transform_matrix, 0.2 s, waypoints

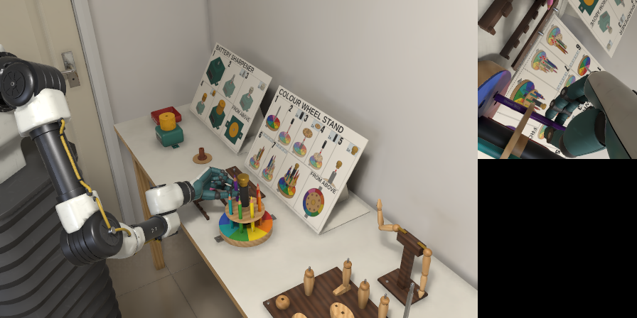R 336 -469 910, 36 -91 -20, 93 38 -3, 7, tips 15 35 124, 24 58 126, 7 57 125, -10 41 63, -21 40 57. Base. Camera -662 -943 1746, 76 35 -55, 38 -92 -5
matrix: -0.109 0.926 0.362 0.336 0.177 0.376 -0.909 -0.469 -0.978 -0.035 -0.205 0.910; gripper: 0.007; thumb: 0.015 0.035 0.124; index: 0.024 0.058 0.126; middle: 0.007 0.057 0.125; ring: -0.010 0.041 0.063; little: -0.021 0.040 0.057
base: 0.000 0.000 0.000

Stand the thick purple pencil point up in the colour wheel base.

matrix: -0.108 0.926 0.362 0.336 0.177 0.376 -0.909 -0.469 -0.978 -0.034 -0.205 0.907; gripper: 0.004; thumb: 0.016 0.037 0.124; index: 0.024 0.057 0.125
